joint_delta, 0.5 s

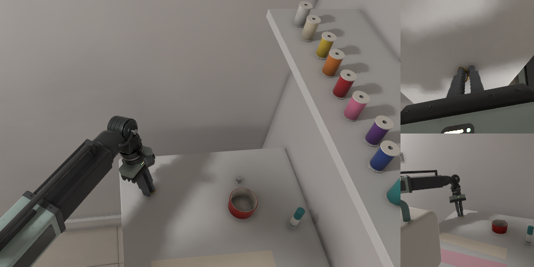R joints -97 175 -20 -90 91, 54 700 16, 34 4 -94, 11 -99 0, 13. Torso joints 516. Camera 475 179 1100, -30 58 -76, 81 57 11

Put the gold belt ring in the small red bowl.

R500501499499500487 T499
